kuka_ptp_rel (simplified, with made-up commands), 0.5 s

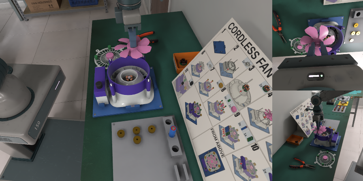R joints -13 18 7 95 -2 67 8, 525 156 182, 0 0 -100, 22 -97 0, 18. Torso joints 365. Camera 605 -335 542, -10 61 -78, 99 10 -5

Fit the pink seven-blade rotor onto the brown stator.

PTP_REL {A1 4.13, A2 -0.68, A3 -1.73, A4 9.38, A5 0.47, A6 -8.76, A7 -5.71}
GRIP(0.0)
